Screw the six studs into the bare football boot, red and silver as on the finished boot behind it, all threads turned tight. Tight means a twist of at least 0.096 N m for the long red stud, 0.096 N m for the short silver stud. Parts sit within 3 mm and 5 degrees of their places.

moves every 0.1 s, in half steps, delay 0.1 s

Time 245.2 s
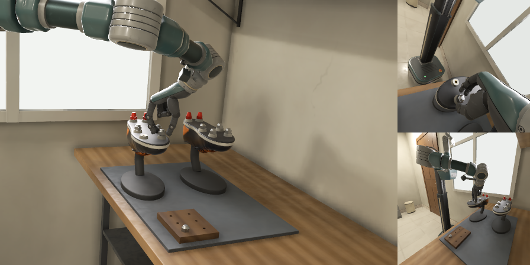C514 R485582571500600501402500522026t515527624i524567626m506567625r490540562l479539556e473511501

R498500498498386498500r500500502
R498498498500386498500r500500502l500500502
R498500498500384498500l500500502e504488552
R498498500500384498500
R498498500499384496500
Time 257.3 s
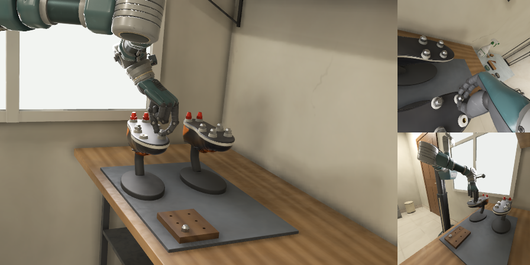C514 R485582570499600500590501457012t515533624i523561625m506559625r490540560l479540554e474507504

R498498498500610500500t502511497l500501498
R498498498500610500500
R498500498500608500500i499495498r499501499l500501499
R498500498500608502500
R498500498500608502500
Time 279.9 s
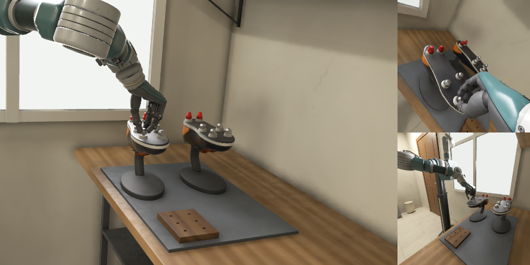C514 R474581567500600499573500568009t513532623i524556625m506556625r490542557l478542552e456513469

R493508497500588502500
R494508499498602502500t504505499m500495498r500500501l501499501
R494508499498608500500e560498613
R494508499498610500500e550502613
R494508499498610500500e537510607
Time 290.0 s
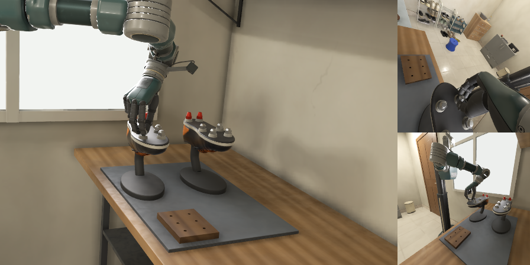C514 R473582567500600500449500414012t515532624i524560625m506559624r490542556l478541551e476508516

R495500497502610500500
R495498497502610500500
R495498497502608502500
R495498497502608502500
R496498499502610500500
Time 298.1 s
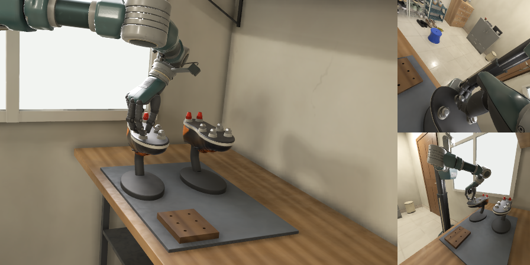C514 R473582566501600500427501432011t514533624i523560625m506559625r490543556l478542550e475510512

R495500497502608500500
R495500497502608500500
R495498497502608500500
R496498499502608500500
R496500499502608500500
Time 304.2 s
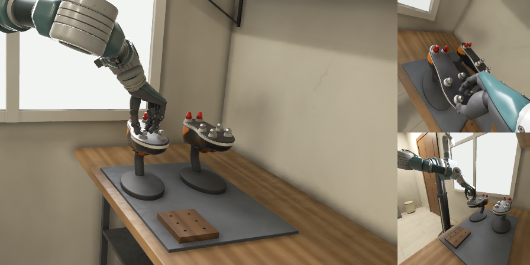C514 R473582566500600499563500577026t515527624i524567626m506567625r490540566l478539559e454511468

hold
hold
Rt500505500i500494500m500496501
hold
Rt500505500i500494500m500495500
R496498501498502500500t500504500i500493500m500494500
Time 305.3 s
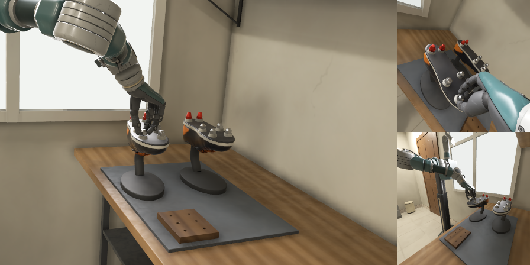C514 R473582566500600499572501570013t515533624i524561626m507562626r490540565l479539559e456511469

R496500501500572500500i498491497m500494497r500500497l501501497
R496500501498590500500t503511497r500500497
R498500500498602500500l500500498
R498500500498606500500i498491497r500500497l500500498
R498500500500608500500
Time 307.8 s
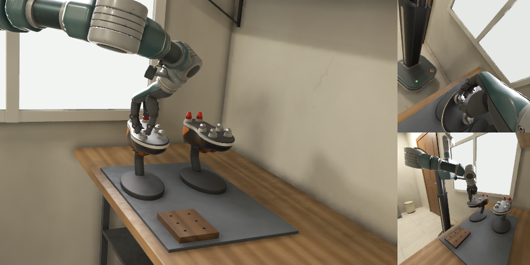C514 R473582566501600500424501565011t513533624i523560626m506560625r490543556l478542551e466511484

R496498499502594500500
R496498499502578500500t506513496m499496499
R496498499502556500500
R496498501502536498500
R496498501502516498500
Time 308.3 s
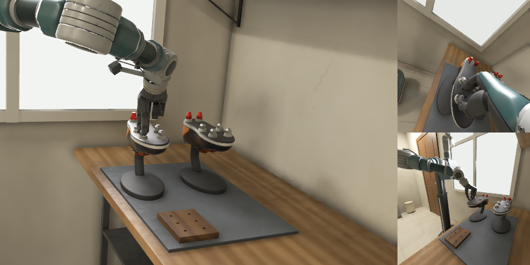C514 R473582566500600499484501599011t514534624i524561626m506560625r490543556l478542551e456511469

hold
Rt506512496i499490497
hold
Rt504509497i499493498m500498499
R494498499500498498500t501503499i499498499m500499500
R496498499500492498500t499500500i499501500m500501500
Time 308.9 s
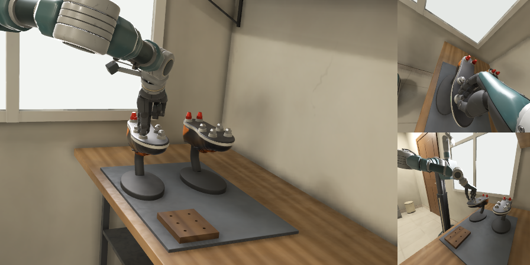C514 R473582566500600499488501599011t515534624i524561626m506560625r490543556l478542551e455511468

R496500499500480498500t500499500i499501500m500501500
R496500501500466498500t500498500i500502500m500502500
R496500501500444500500t500497500i500502500m500503500
R496500501500422500500t501495500i500506499m500506500r500499501l500499501
R498500500500404500500i500504499m501506500r500500503
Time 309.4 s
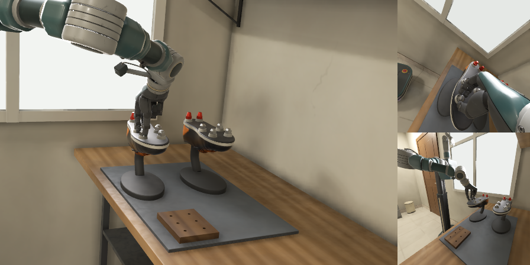C514 R473582566501600499457501590018t514531624i524564626m505563625r490543556l478542551e458511472

R498500500500392500500t501497500r500499504l501498505
R496500501500388500500m501501500r500498507l501499503e547504587
R496498501500388498500l501499506
R498498500500388498500r500499505
R498500500500388498500r500500502l500499504
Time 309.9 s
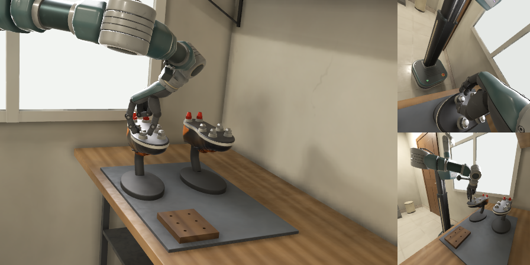C514 R473582566501600501401500516025t515527624i524567625m506568625r490540564l479539557e469512491

R498500500500388498500r500500502e524496583
R500500498500388498500
R500498498500388498500
R498500500499388496500t500499500
R498500500499388496500e507472546
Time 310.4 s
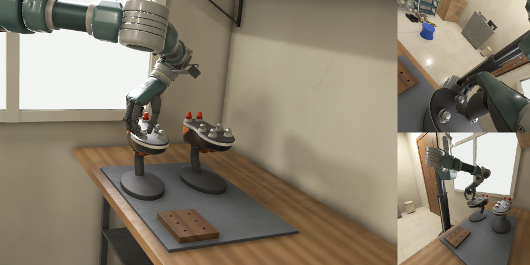C514 R473582566499600502434501425025t515527624i524567625m507567625r490540566l478539560e475512510

R498500500500388498500
R498498500500388498500e500454522
R498502500500388498500
R500496500500388498500
R498498498498388500500
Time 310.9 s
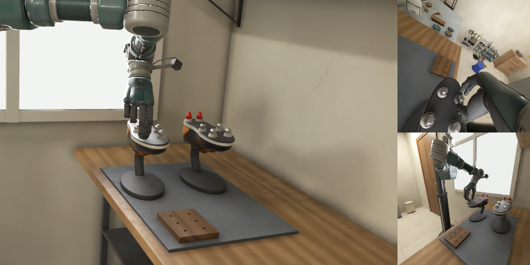C514 R473583566499600501530501404026t515526624i524567625m507567625r490540566l478539560e476504517

R496500499500388500500
R496500501500390500500
R496498501500390498500
R496500501500388498500e471522390
R496500501502388500500
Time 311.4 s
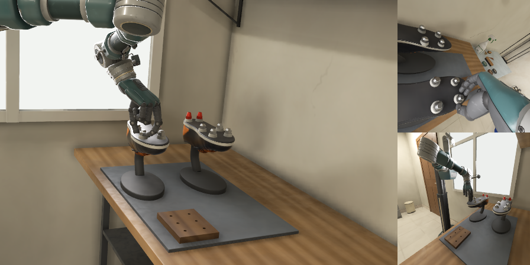C514 R473583566499600499597501474026t515526624i524567625m507567625r490540566l478539560e473503503

R498500500502390500500e441534365
R498498500502402500500
R498498500502416498500
R500498500502438500500
R500498500502460500500
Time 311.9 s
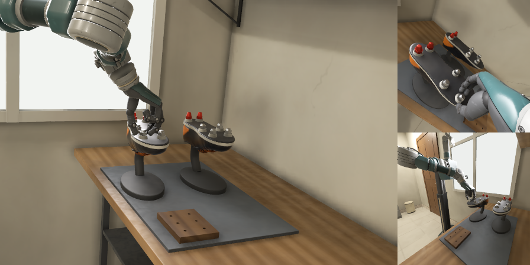C514 R473583566500600498582501558026t515526624i524567625m507567625r490540566l478539560e460510475

R500498500502480500500
hold
hold
hold
R498500500500492500500t500504500i500496500m500495500
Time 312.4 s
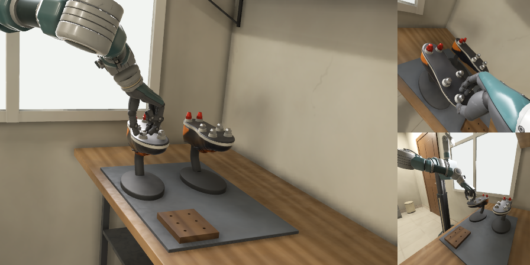C514 R473583566500600499573501568026t515526624i524567625m507567625r490540566l478539560e456511470

R500500500500482500500
Ri500496500m500495500
Rt500503500i500496500m500495500
Rt500503500i500496500m500495500
R496500501500502500500i500496500m500495500
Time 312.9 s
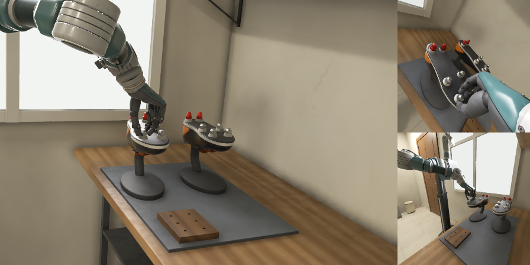C514 R474583566500600499568501574016t515531624i524562625m507561625r490540566l478539560e455511469

R496500501500508500500t500501501i500501500m500501500
R496500501500514500500t500503499i499498499m500498499r500500499
R496500501500526500500t501509498i499496499m499496498r500500497l501501498
R496500501500542500500t501510497i499495499m499494498l501501497
R496500501500562500500t502507498m500496498r500500497
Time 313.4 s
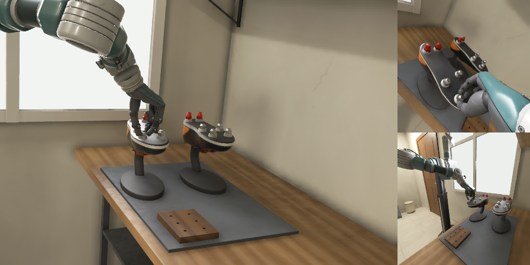C514 R473583566500600499578501563012t514533624i524561625m506559625r490540564l479539559e457511470

R496500501498580500500t502508498i499495499m500495498r500500497l501501497
R498500500498594500500t502510497i499494498r500500497
R498500500498606500500t502511496m500493497r500500497l500500498e556488609
R498500500498610500500t503512496r500501497l500500498
R496500501498612500500t504513496l500500498
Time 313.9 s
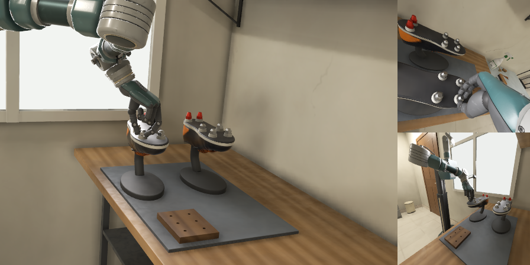C514 R473583566499600500599501488012t513532624i524559625m506558625r490540560l479540555e469509491

R496500501498612500500r500501497l500501498
R496500501498612500500l500501498e517500578
R496500501498612500500
R498500500500612500500r500501499l500501499
R498500500500612502500
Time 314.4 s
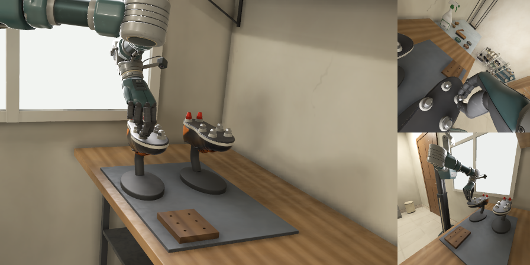C514 R473583566500600500544500410012t514532624i524559625m507559625r490541557l478541552e475509513

R498500500500612502500
R498500500500612502500r500501499
R498500500502610500500
R498500498502598500500e501468484
R498500498502580500500
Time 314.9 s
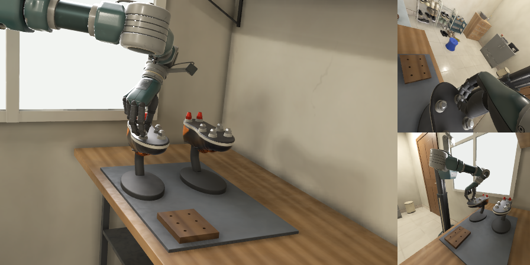C514 R473583566500600501450501414012t514532624i524559625m507559625r490543556l478542551e475514514

R500498500500558500500
R498498500502538502500t505513497m499492497
R498500500502520502500
hold
Rt505512496i499496499m499494497
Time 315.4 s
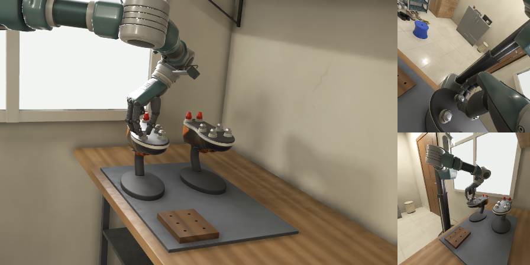C514 R473583566500600501421500439011t514532624i524559625m506558625r490543556l478542551e475510511

Rt504513496i499495499
Rt504514495i499494498m500494497
R498500498500506500500t504522492i498489496m500490495r500500501
R498500498500514500500t505527489i498486495m500488494
R498498498500528498500m499487494r499500500
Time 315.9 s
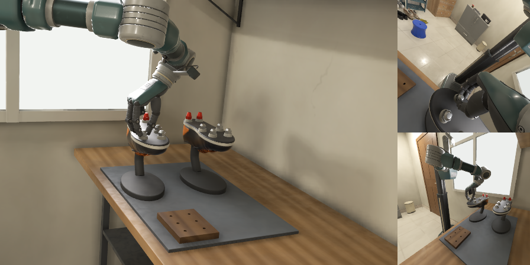C514 R473583566500600501419500441010t515533624i524560625m506558625r490543556l478542551e475510510

R498500500500546498500
R498500500500562500500
R498500500502570500500
R498500500502574500500
R498498498500576500500
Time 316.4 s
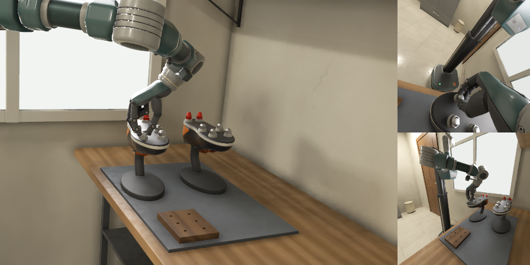C514 R473583566500600501401500486009t514534624i525559625m505557625r489543556l478542551e473511503

R496498499500572500500
R496500499500564498500e482494448
R496498501502556498500t510527489m500487493
R498498500502552500500
R498498500502546500500
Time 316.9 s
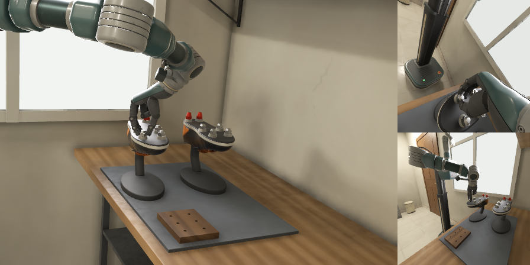C514 R473583566501600500410501543008t510535623i525558625m506558626r489543556l478542551e468511489

R498498500500538500500t514526489i496488495m499484492
R498498500500532498500
R498498500500528498500
R498498500500524498500t517526489m497483491
R498498500500520500500
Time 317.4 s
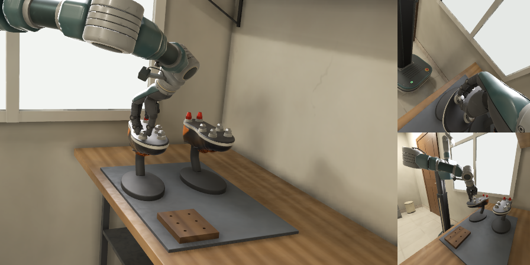C514 R473583566501600500427500568009t508535623i525558625m508559626r489543556l478542551e464511481

R498498500500512500500t518526488
Rt518526488i496486494m502489494
R496498501500502498500
R496498501
Rt517524489i495481493
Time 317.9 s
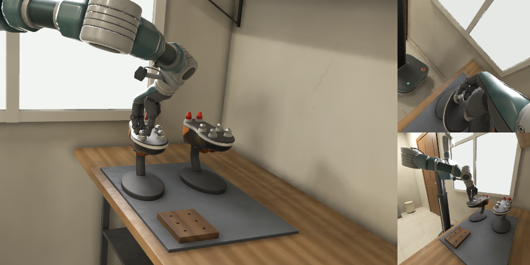C514 R474583567501600500431500573006t511537623i526561626m505553624r489543556l478542551e463511480

Ri495478492m500499500
Rt511517493i496485494m500499499
Rt503506498i498495498m500500499
Rt499500500i501501500m500501500
Rt500499500i501501500
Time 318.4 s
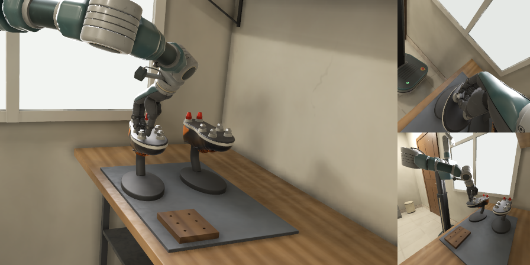C514 R474583567501600500432500573004t513536623i524563626m505547620r489543556l478542551e463511480

Rt501499500i501502500m500503501
Rt501498500i500502500m500504501
Rt502495500i500505499m500511502r500499501l500499501
Rt503491500i499505499m501519504r500499504l500500503
Rt503492501i499502500m501522505l500499504
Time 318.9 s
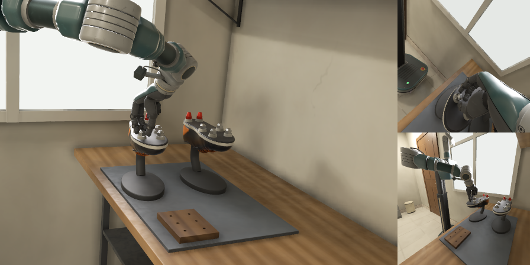C514 R474583566501600500432501573014t513531623i525567625m505554621r490542557l478541552e463511479

Rt501496501i499499500m501512503r500499507l501498506
Rm500502502
Rr500499505l501500502
Rt500501500r500500502l501500501
Rl501500501
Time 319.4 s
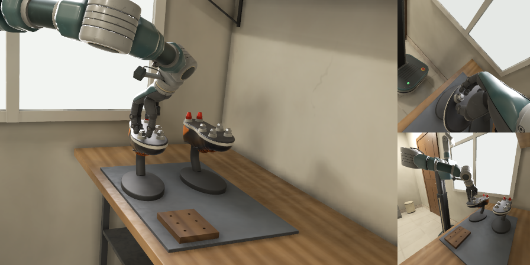C514 R473583566501600500432501573026t515526624i524567625m506568626r490540566l479540559e463511479

hold
R498496500t500497500i500503500m500503500
R498486500t500493500i500507500m500507500
R496470499
R491446498
R480424492
R453416478
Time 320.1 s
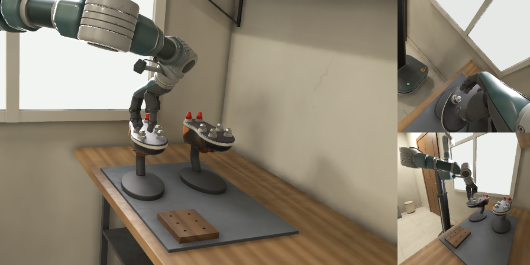C514 R473577566501600500432501573039t515520624i524574625m506574626r490540566l479540559e462510478

R428422465
R419434461
R426446465
R447462478
R467476486
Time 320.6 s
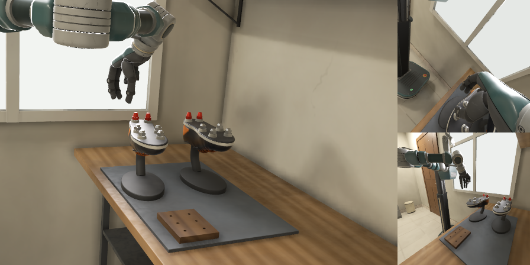C514 R457558558502600500432501573040t515520624i524574625m506574626r490540566l479540559e453510466

R485488495
hold
hold
hold
hold
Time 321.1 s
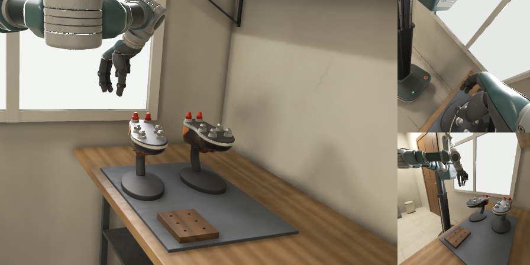C514 R453555556501600500432501573040t515520624i524574625m506574626r490540566l479540559e451510464

hold
hold
hold
hold
hold
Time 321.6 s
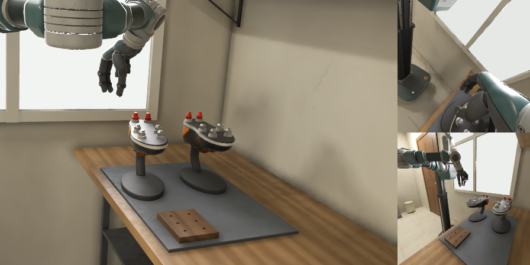C514 R453555556501600500432501573040t515520624i524574625m506574626r490540566l479540559e451510464

hold
hold
hold
hold
hold
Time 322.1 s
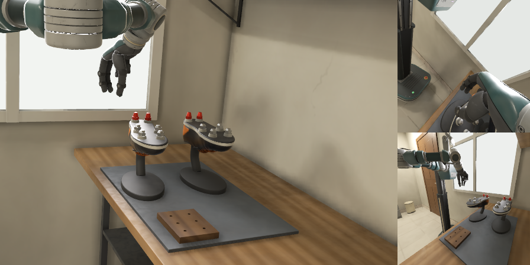C514 R453555556501600500432501573040t515520624i524574625m506574626r490540566l479540559e451510464

done
